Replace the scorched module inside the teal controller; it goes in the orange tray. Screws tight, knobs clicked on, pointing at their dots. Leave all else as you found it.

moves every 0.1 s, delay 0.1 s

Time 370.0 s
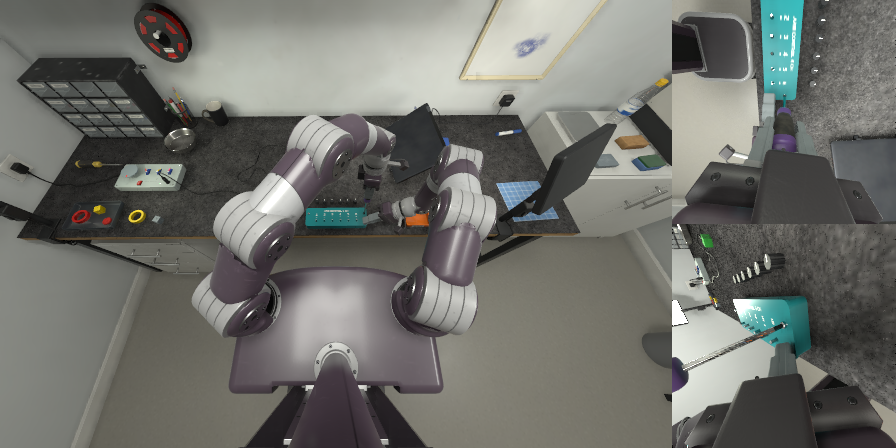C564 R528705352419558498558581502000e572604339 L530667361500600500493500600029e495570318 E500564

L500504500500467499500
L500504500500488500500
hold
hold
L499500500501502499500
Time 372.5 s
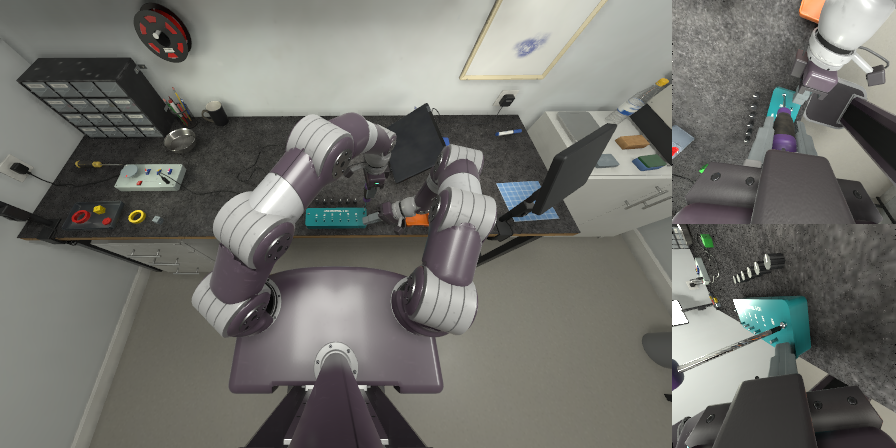C564 R528705352419558498558581501000e572604338 L531666361500600500491500400029e495570317 E500564

L500500499501555500500
L499499499501555500500
L499500499500552500500
L499504500500531500500
L499506500500506500500
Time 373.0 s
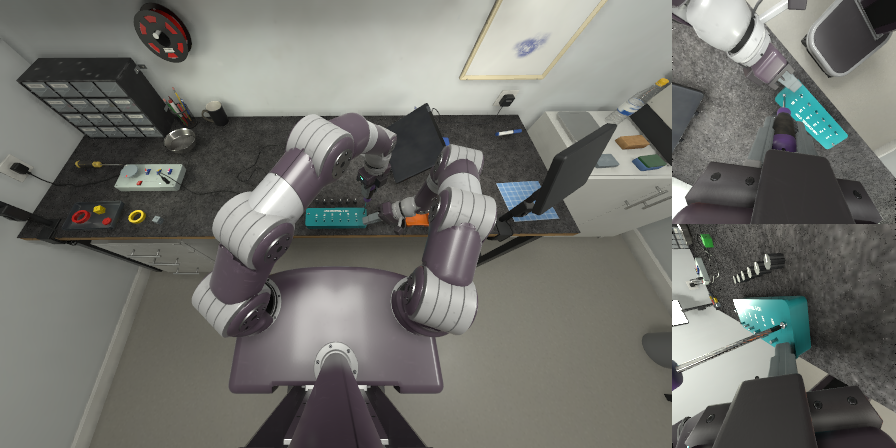C564 R528705352419558498558581502000e572604338 L531666361500600500411500454029e495570317 E500564

L499505500500477500500
L499504500500455500500
L499504501499446500500
L499504501499443500500
L499504500500443500500
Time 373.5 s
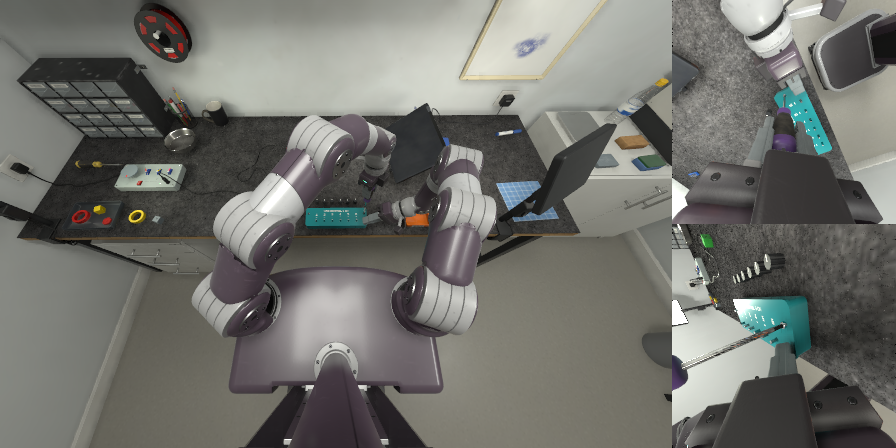C564 R528705352419558498558581502000e572604338 L531667362500600500457500410029e495570318 E500564

L499504500500443500500
L499504500499443499500
L498504500499443499500
L499504500499443499500
L499504500499443499500
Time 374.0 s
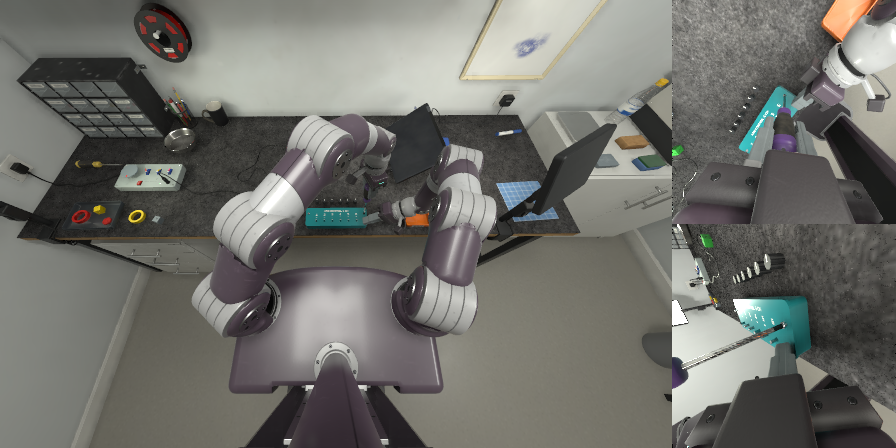C564 R528705352419558498558581502000e572604338 L531667362500600501559500419029e495570318 E500564

L499504500499443499500
L499504500499443499500
L499504500499443499500
L499504499499444499500
L499504499500443499500
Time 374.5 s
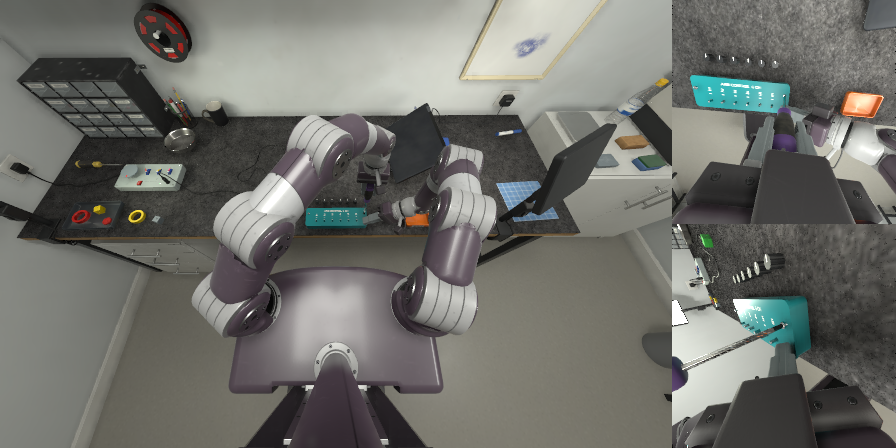C564 R528705352419558498558581502000e572604338 L530667362500600500599500514029e495570318 E500564

L500504499500443499500
L500504500499443499500
L500504500499443499500
L500504499500444499500
L500504499500443499500
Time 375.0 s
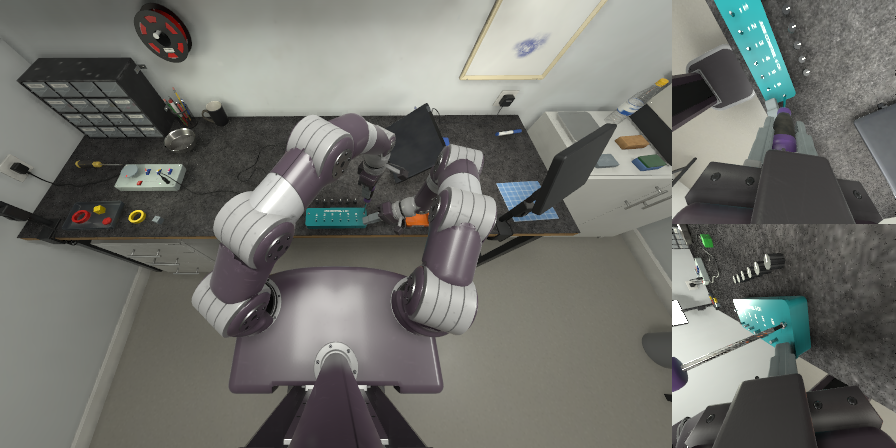C564 R528705352419558498558581502000e572604338 L530667362500600500535500594029e495570318 E500564

L500504500500443499500
L500504500500447499500
L500504500500466500500
hold
hold
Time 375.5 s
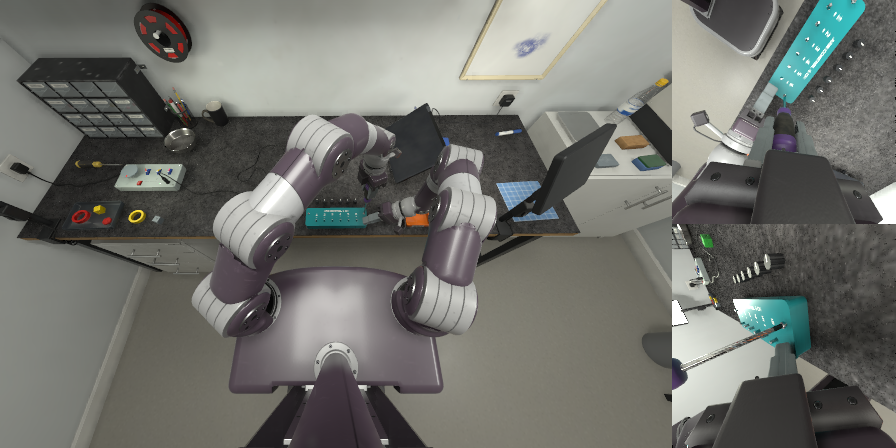C564 R528705352419558498558581502000e572604338 L530667361500600500455500589029e495570318 E500564

hold
L499500500501501499500
L499497500501507499500
L499496501500526500500
L500497501500545501500
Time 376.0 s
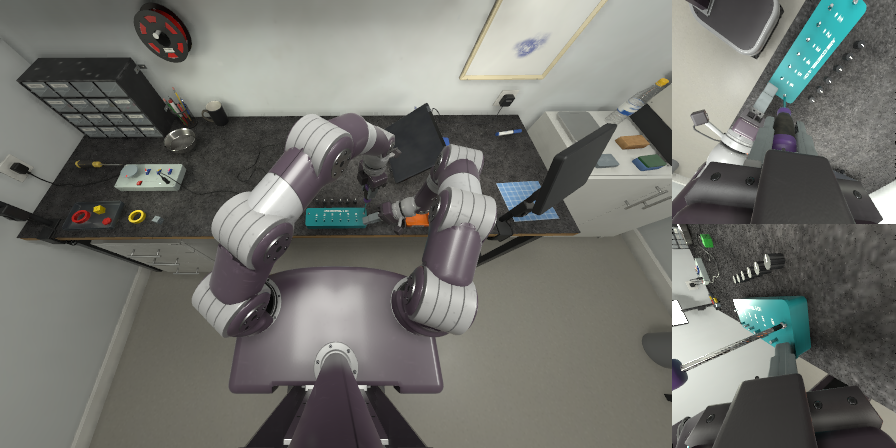C564 R528705352419558498558581501000e572604338 L530666361500600500464500593029e494569317 E500564

L500499500500553500500
L499500500500555500500
L499500501500555500500
L499499501500555500500
L500499501500556500500
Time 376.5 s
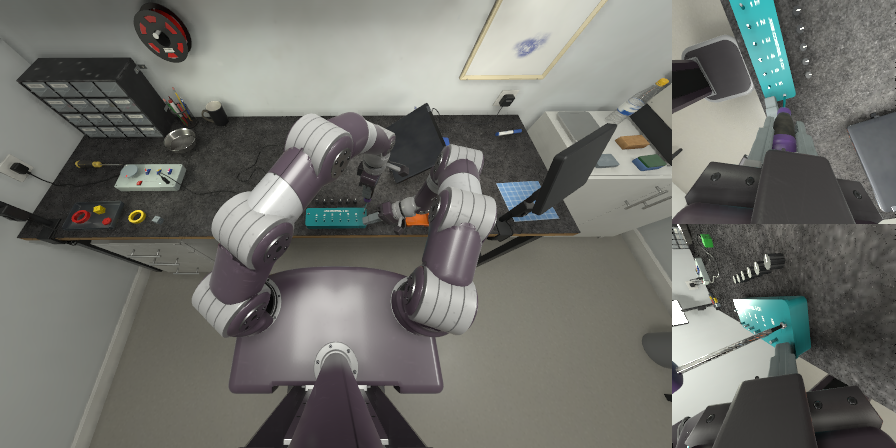C564 R528705352419558498558581501000e572604338 L530666361500600500561500579029e494569317 E500564

L500500500500556500500
L500500500500555500500
L500500500501555500500
L500500501501555500500
L500499500500556501500
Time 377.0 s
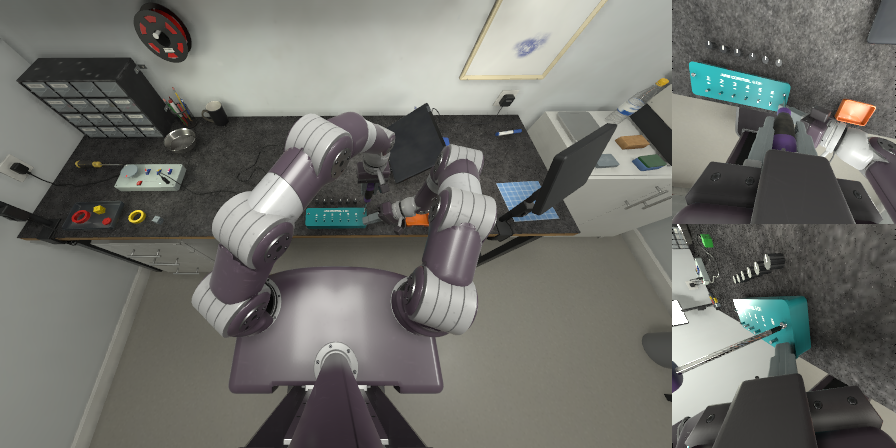C564 R528705352419558498558581501000e572604338 L530666362501600500599499484029e494569317 E500564

L500499500500556501500
L501500500500556500500
L501500500500555500500
L500499500501555500500
L500499500501556500500
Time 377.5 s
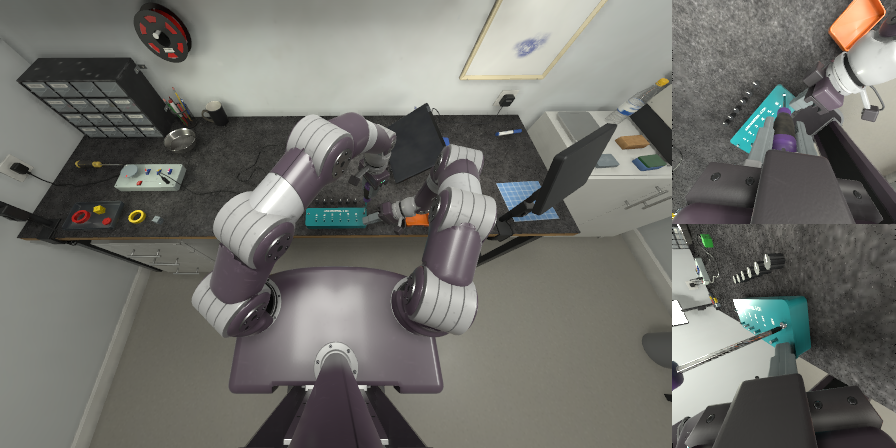C564 R528705352419558498558581501000e572604338 L531666362500600500533500406029e495570317 E500564

L500500499500555500500
L499500499500555500500
L499499499501555500500
L499499499501556500500
L499500499500552500500
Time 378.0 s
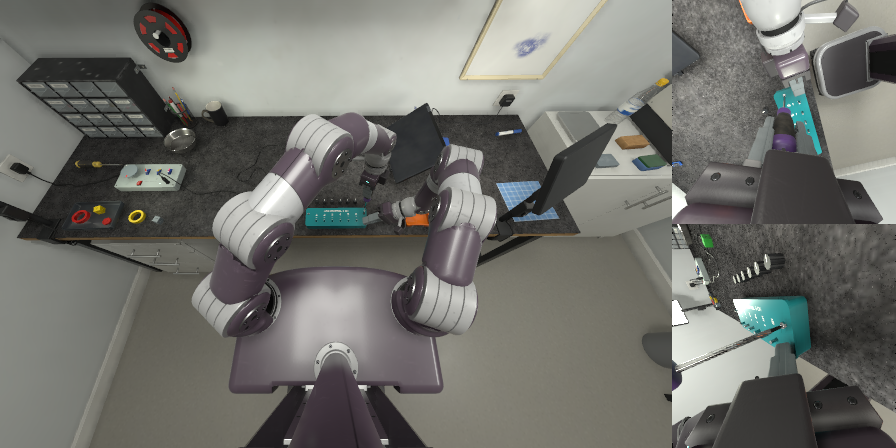C564 R528705352419558498558581501000e572604338 L531666361500600500433500426029e495569317 E500564

L499504500500532500500
L500506500500506500500
L500505500500477500500
L499504500500455500500
L499504501500445500500
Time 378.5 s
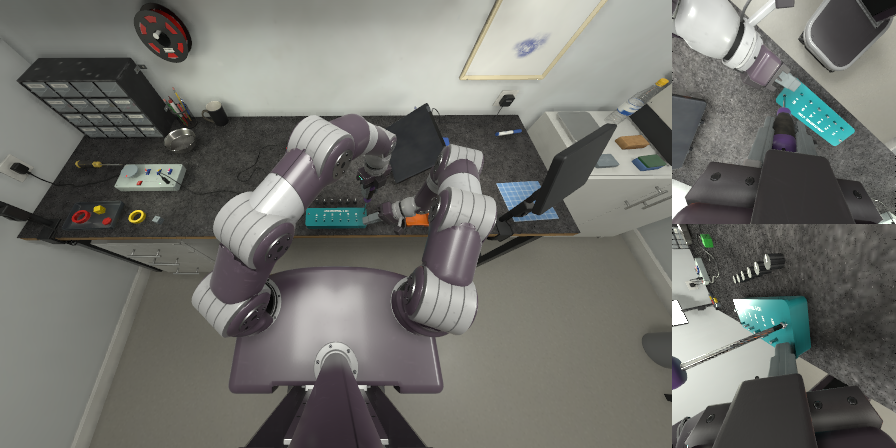C564 R528705352419558498558581502000e572604338 L531667361500600500423500436029e495570318 E500564

L499504501499443500500
L499504501499443500500
L499504500500444499500
L498504500500443499500
L499504500499443499500
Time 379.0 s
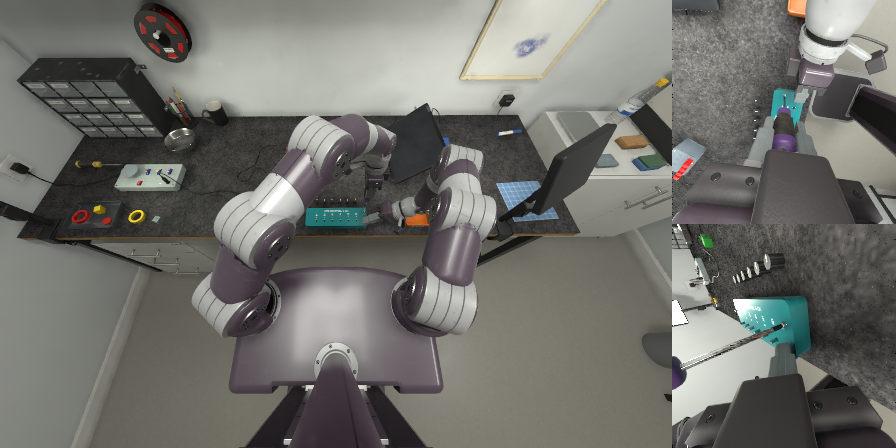C564 R528705352419558498558581502000e572604338 L531667362500600501519501402029e495570318 E500564

L499504501499443500500
L499504500499443500500
L498504500499443499500
L498504499500443499500
L499504499500443499500
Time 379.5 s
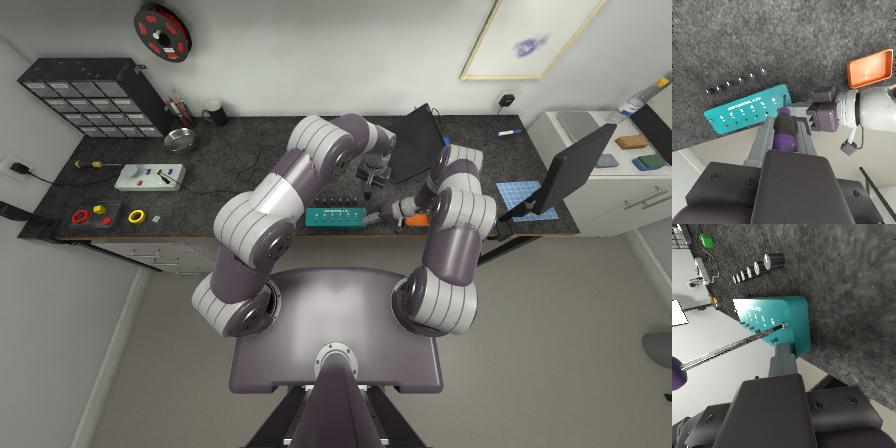C564 R528705352419558498558581502000e572604338 L530667362500600500596500471029e495570318 E500564

L499504500499443499500
L499504500499443499500
L500504499500443499500
L500504499500443499500
L500504500500444499500
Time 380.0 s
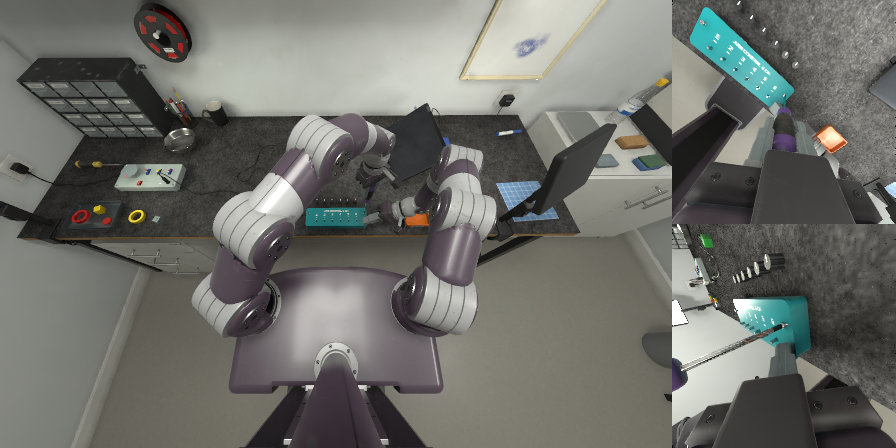C564 R528705352419558498558581502000e572604338 L530667362500600500571500571029e495570318 E500564

L500504500499443499500
L500504500500443499500
L500504499500443499500
L500504500500448499500
L500504500500467499500
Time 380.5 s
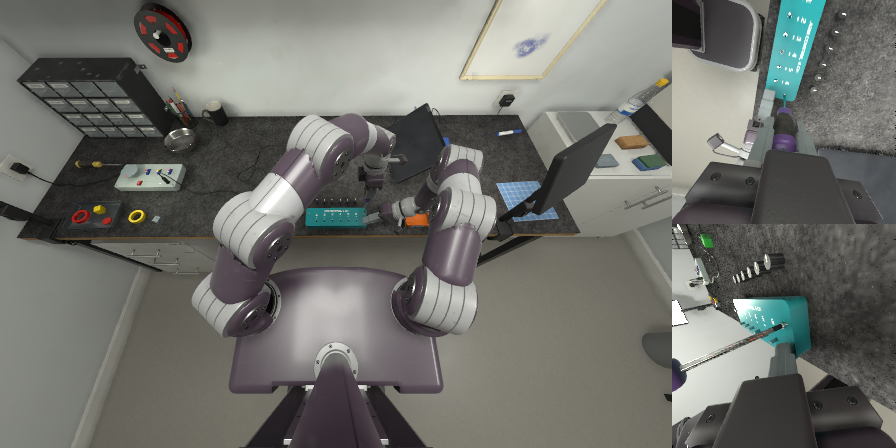C564 R528705352419558498558581502000e572604339 L530667361500600500472500596029e495570318 E500564

hold
L500504500500497500500
hold
hold
L499500500500502499500
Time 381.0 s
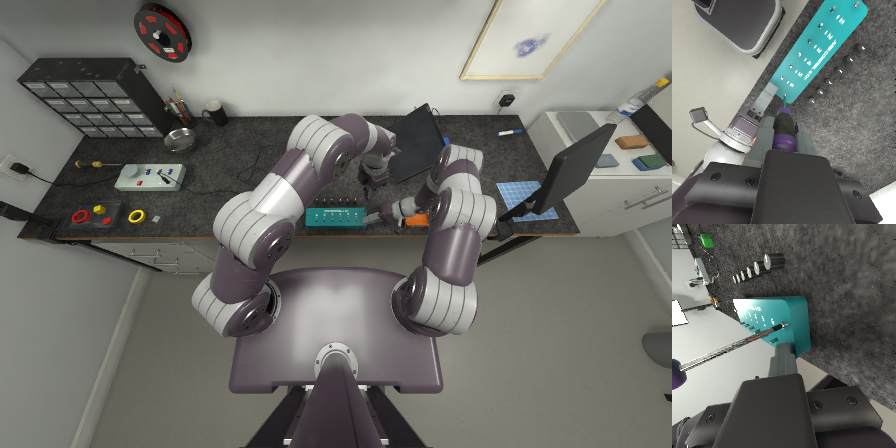C564 R528705352419558498558581502000e572604338 L530667361500600500454500589029e495570318 E500564

L499497500500507499500
L499496500500525500500
L499497500501546500500
L499499501501554500500
L499500501500555500500
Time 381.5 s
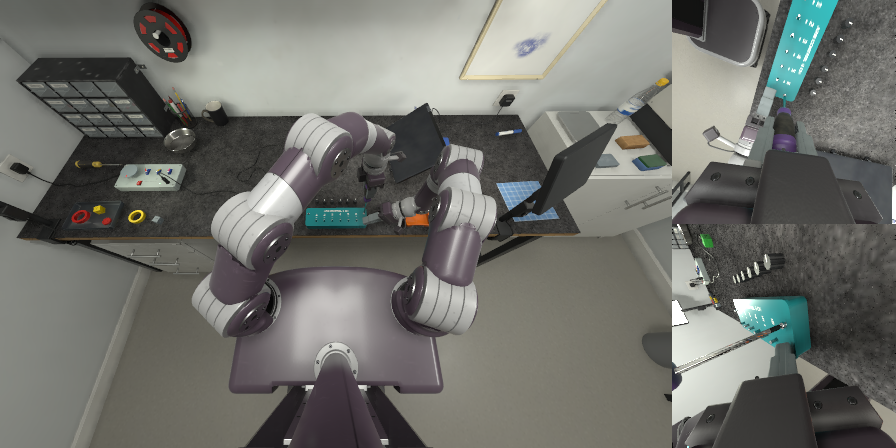C564 R528705352419558498558581501000e572604338 L530666361500600500503500600029e494569317 E500564

L500500501500555500500
L500499501500555500500
L500499501500555501500
L500500500500555501500
L500500500500556500500
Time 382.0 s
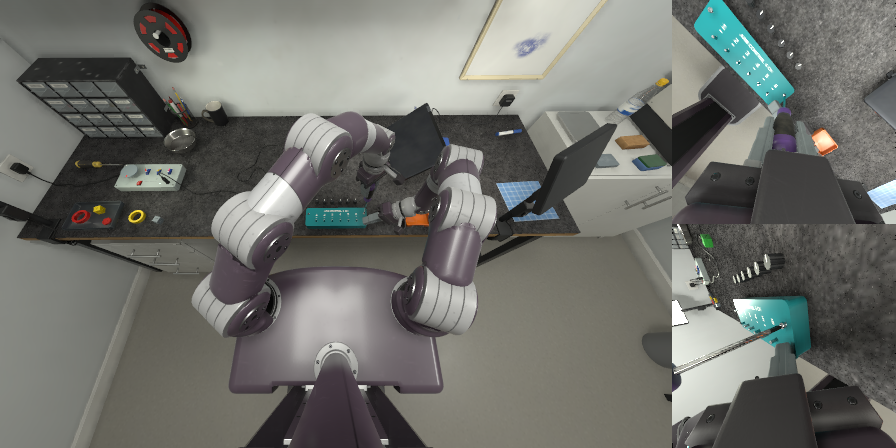C564 R528705352419558498558581501000e572604338 L530666362500600500589500547029e495569317 E500564

L500500501500556500500
L500500501500556500500
L500499500500555500500
L500499500501555500500
L501500500501555500500
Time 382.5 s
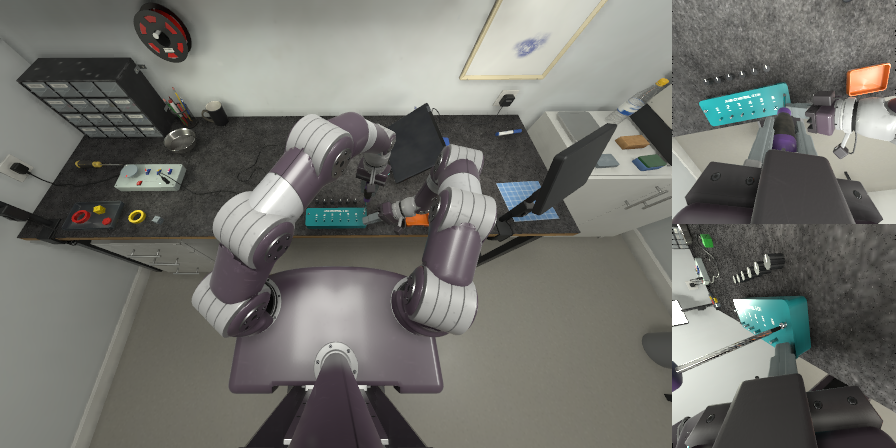C564 R528705352419558498558581501000e572604338 L530666362500600500583500444029e495569317 E500564

L501500499500556500500
L500499499500555500500
L500499500501555500500
L499500500501555500500
L499500499500555501500
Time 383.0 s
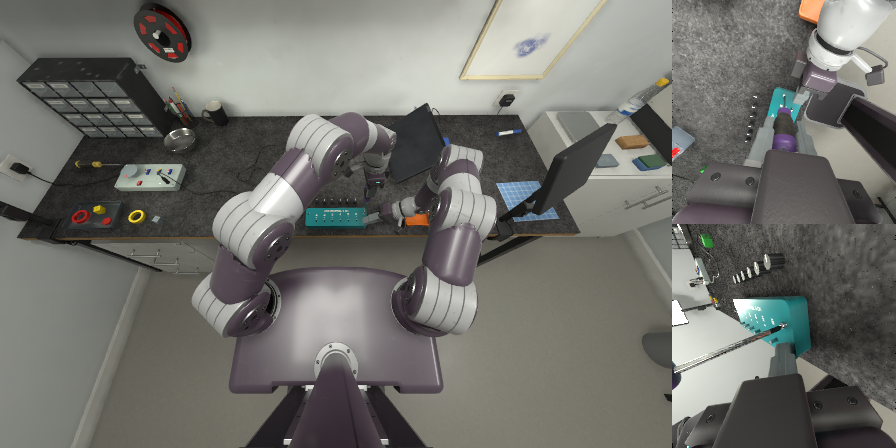C564 R528705352419558498558581501000e572604338 L531666362500600500491500400029e495569317 E500564

L499499499500555501500
L500499499501555500500
L500500499501551499500
L499504500500532500500
L499506500500507500500
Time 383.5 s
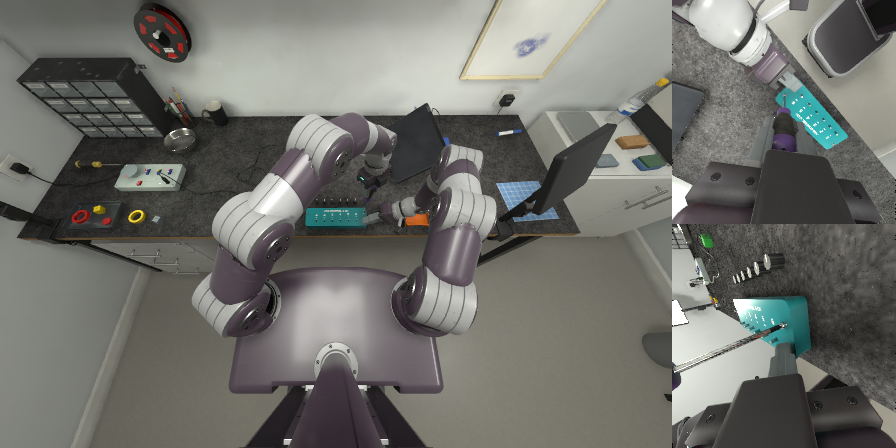C564 R528705352419558498558581502000e572604338 L531666361500600500412501453029e495570317 E500564

L499504500500478500500
L500504500500455500500
L499504501499445500500
L499504501499443499500
L499504501500443499500
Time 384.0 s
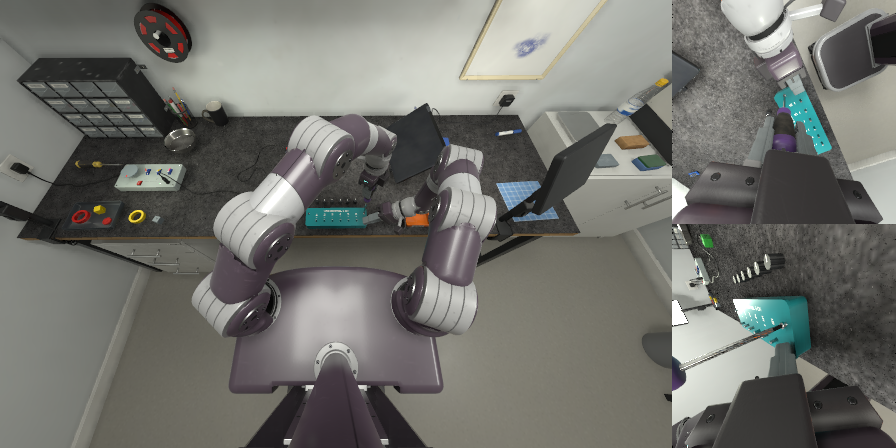C564 R528705352419558498558581502000e572604338 L531667362500600500457500410029e495570318 E500564

L499504500500443500500
L499504501499444500500
L499504500499443499500
L498504500499443499500
L498504500499444499500
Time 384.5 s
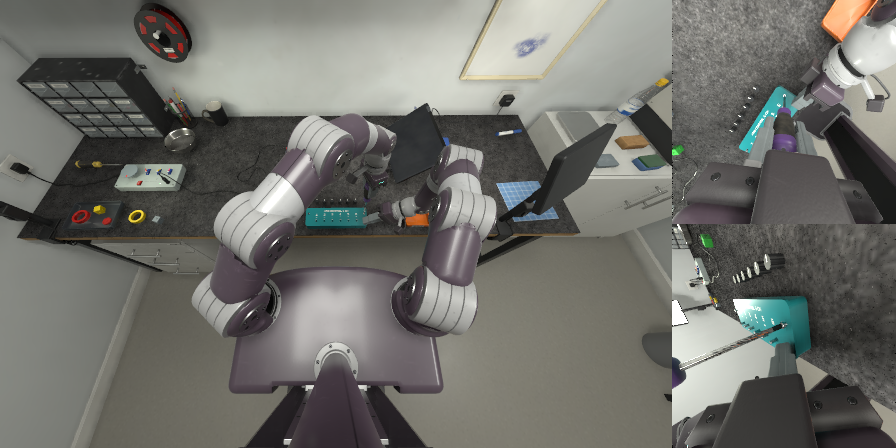C564 R528705352419558498558581502000e572604338 L531667362500600501559500419029e495570318 E500564

L499504500499443499500
L499504499499443500500
L499504499499443500500
L499504499500443499500
L499504499500443499500
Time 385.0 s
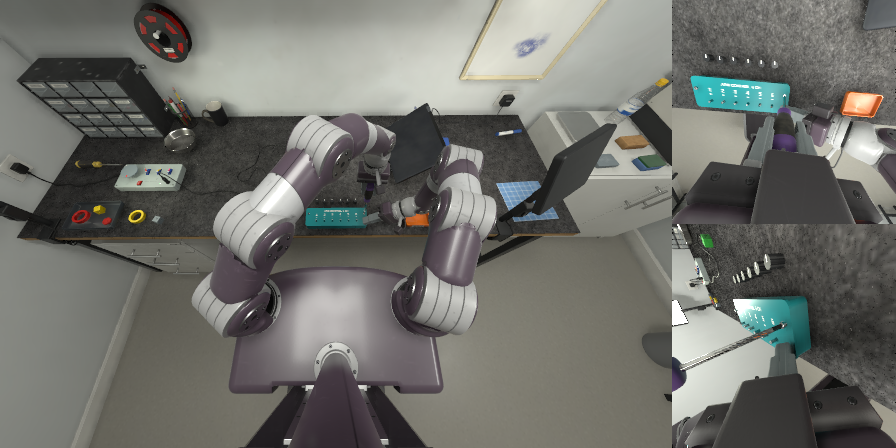C564 R528705352419558498558581502000e572604338 L530667362500600500599500514029e495570318 E500564

L499503499499443499500
L499503499499443499500
L500503499500443499500
L500503499500443500500
L500503500500443499500
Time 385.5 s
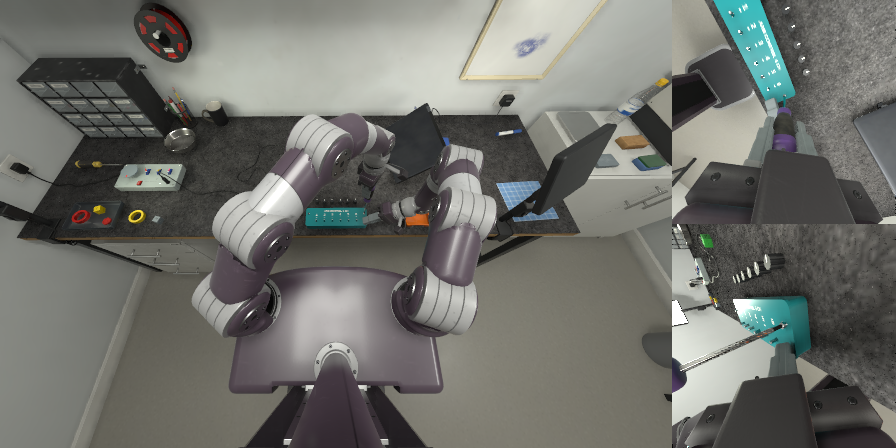C564 R528705352419558498558581502000e572604338 L530667361500600500535500594029e495570317 E500564

L500503500500443499500
L500503500500447499500
L500503500500467499500
L499503500500488500500
hold
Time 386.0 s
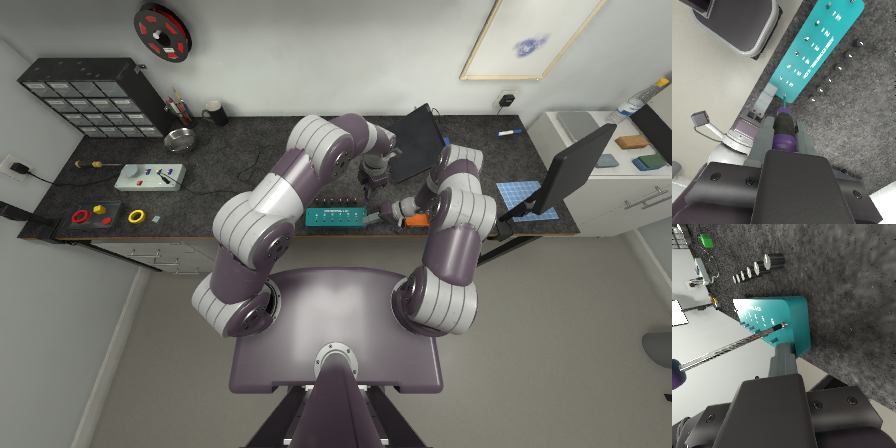C564 R528705352419558498558581502000e572604338 L530667361500600500455500589029e495570317 E500564

hold
L499500500500496500500
L498495499500495499500
L494482498500505499500
L488472496501517498500
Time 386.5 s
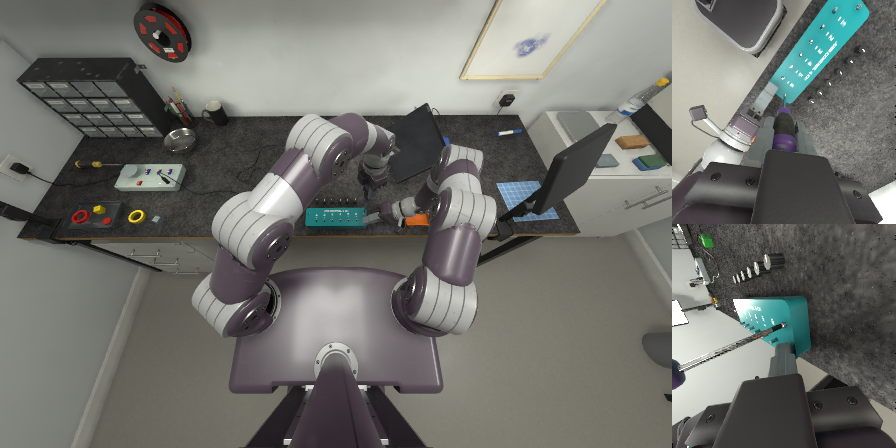C564 R528705352419558498558581501000e572604338 L530665361501600500452500588029e493567316 E500564

L482479494501527497500
L478491493501534496500
L476496493502538496500
L476497493503538496500
L476498493503538496500
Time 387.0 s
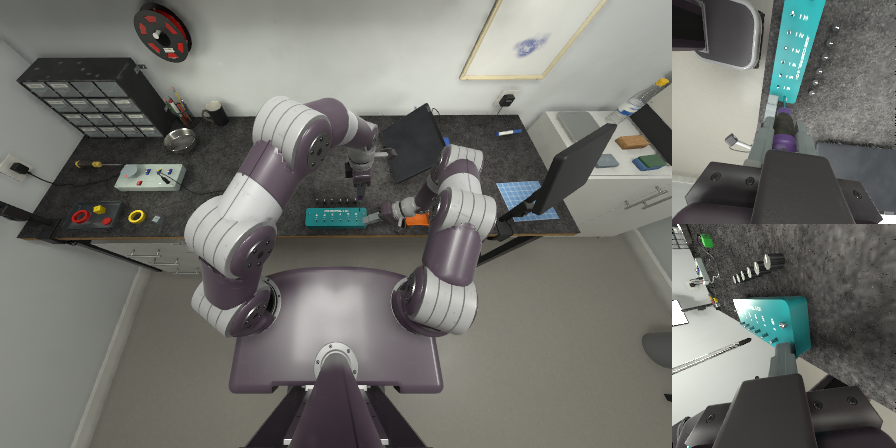C564 R528705352419558498558581501000e572604338 L519657357509600501510498599029e483556311 E500564

L476498493504538496500
L476497493505537496500
R498507498 L476497493505538496500
R498501498 L476498493506537496500
R499492498499501497510 L476498493507537496500
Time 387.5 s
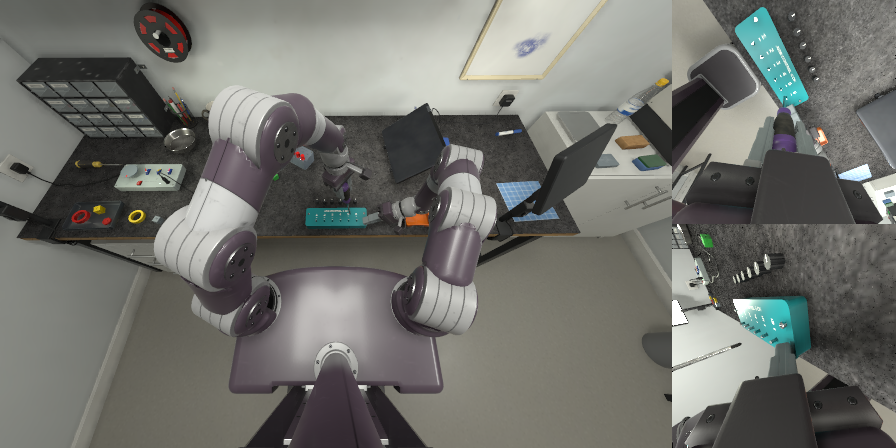C564 R528705352419559498559581502000e572603338 L506656353519598501573486567029e473551308 E500564

R500479498492506497508 L477497492508537496500
R502469497485511497515 L478498490509536493500
R501471497481515497500 L483504491509530485500
R499477497479517497508 L490510494508522476500
R498480499478518498500 L498515497506512468500
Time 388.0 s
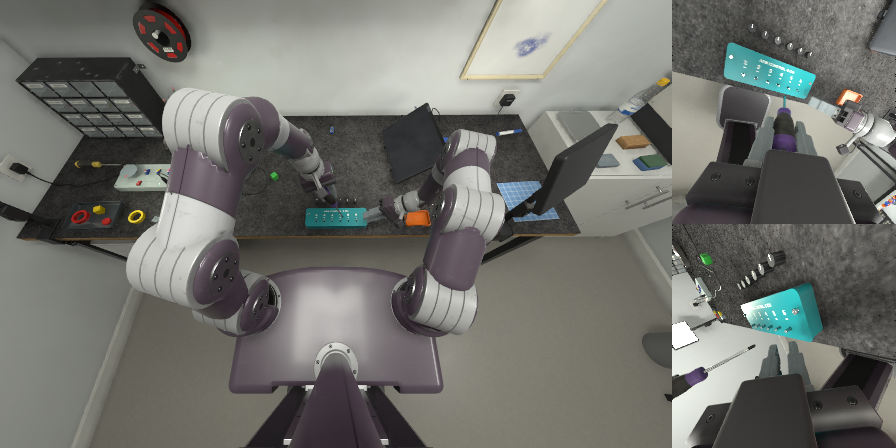C564 R529693351422563498561574472023e570588336 L496657349539592500592462509029e461553306 E500564

R498480499478519498509 L503515500504504466500
R498479498478519497500 L503508501503500478500
R498479497478518498508 L501502500501499492500
R498480496479518498500
R498480497479519498509
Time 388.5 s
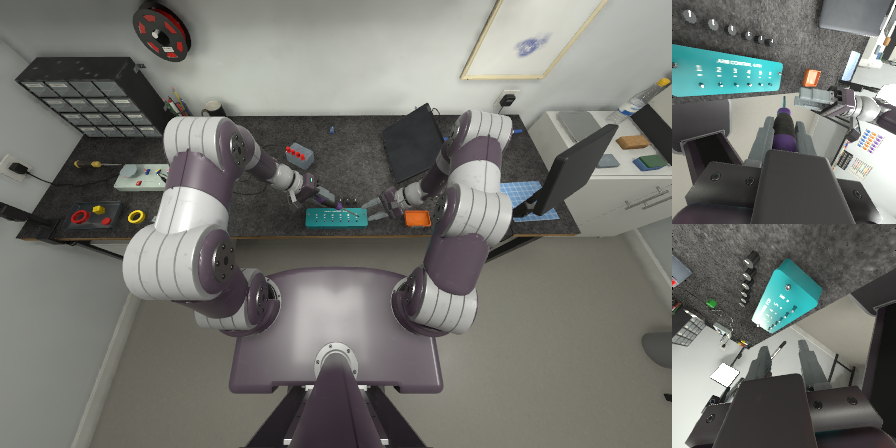C564 R528682349425567499545549425040e567575332 L497662349571571501571429501029e454563310 E500564

R498479498479519498500
R497478498479519498508
R493476498480520498500
R488472497481519498503
R480468497486514498500
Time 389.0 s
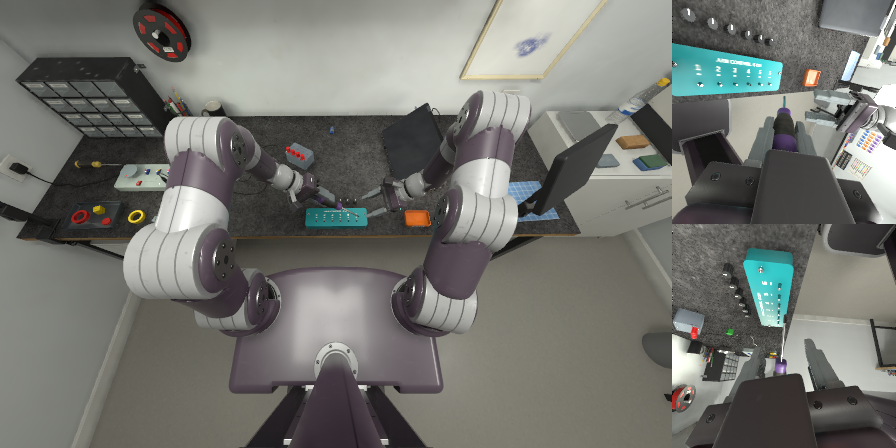C564 R526669349429570499513512402060e562561326 L497662349571571501571429501029e454563310 E500564

R471468498491509499500
R467481499496504500500
R467497499
R471510500500500501500
R478517500
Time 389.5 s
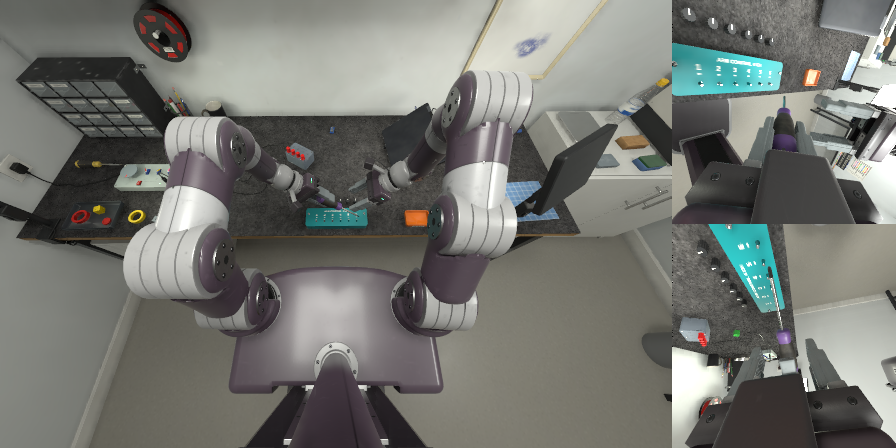C564 R510660349431572499501500400060e550555323 L497662349571571501571429501029e455563311 E500564

R488512499
hold
hold
R500500499
hold
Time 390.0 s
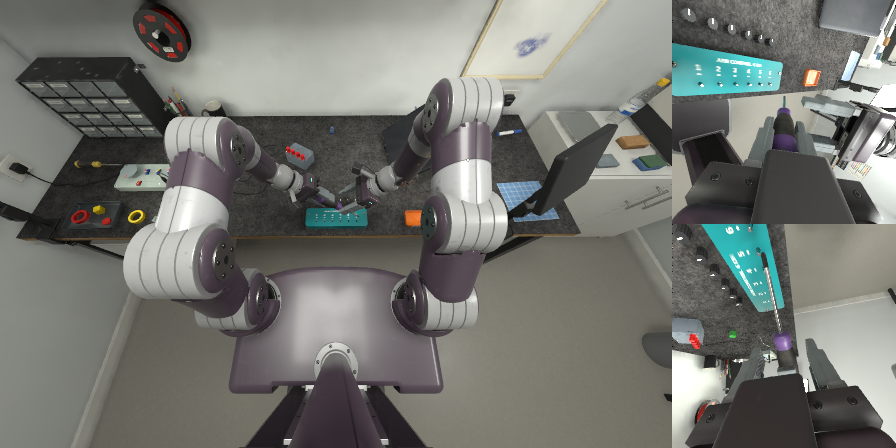C564 R505664348430571499501500400060e547558324 L497662349571571501571429501029e454563311 E500564

hold
hold
hold
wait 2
L500499498
hold
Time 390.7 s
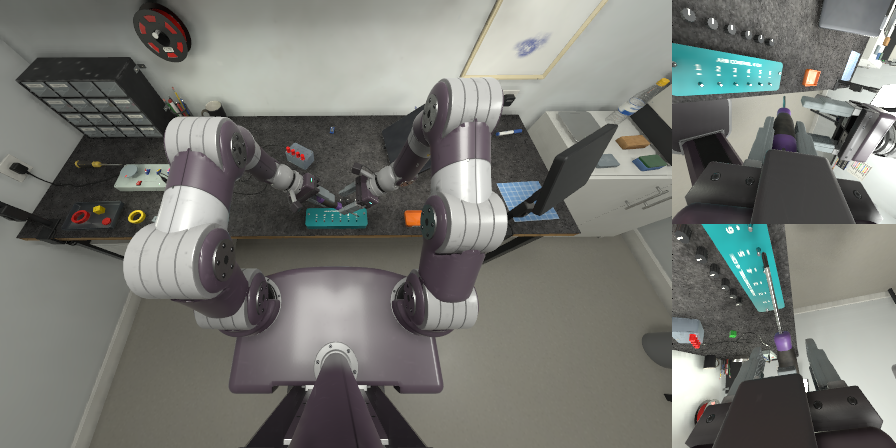C564 R505664348430571499501500400060e547558324 L497662349571571501571429501029e454563310 E500564

L500499498
hold
hold
R495505499500500500493
R490511499500500500485
R488513499
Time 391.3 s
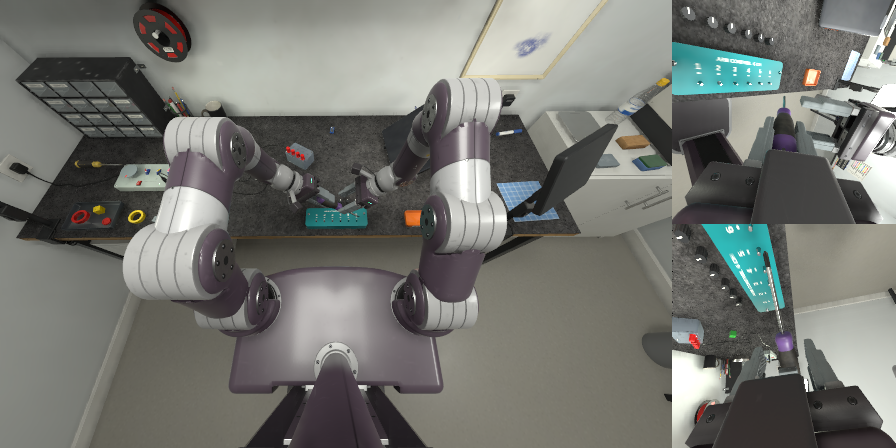C564 R504666348430571499501500400045e546560326 L497662349571571501571429501029e454563310 E500564

R489511499
R494506498
hold
hold
R500499500501500500460
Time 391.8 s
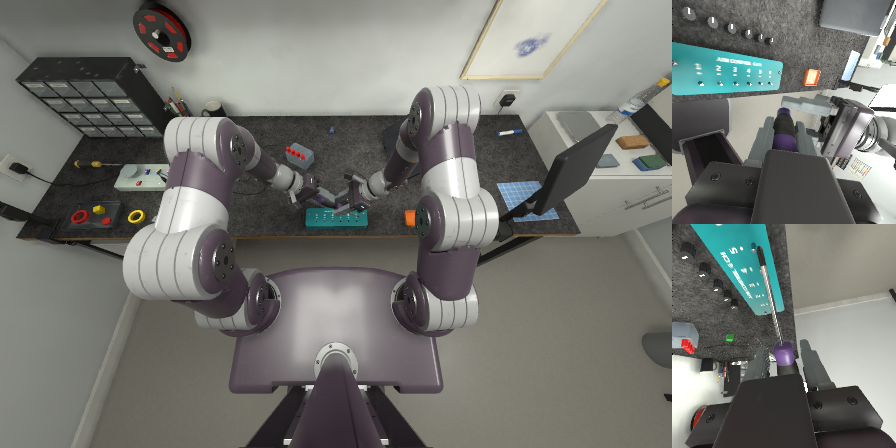C564 R500670348430571499501500400045e544563327 L497662349571571501571429501029e454563310 E500564

R500500500501500500460
R500500499500500500460
R500499499500501500490
R500499499500501500490
R500499499500500500490
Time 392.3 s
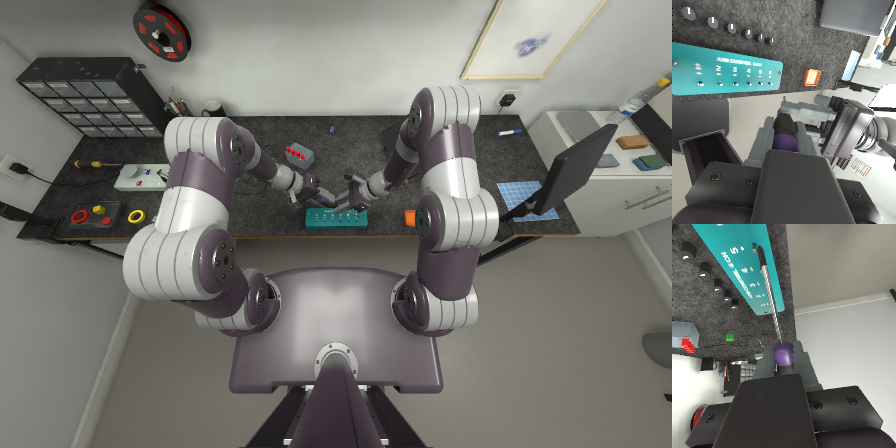C564 R500670348430571500501500400027e543563327 L497662349571571500571429501029e454563310 E500564

hold
hold
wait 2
L501499499501501500526
hold
L500499499500500500500
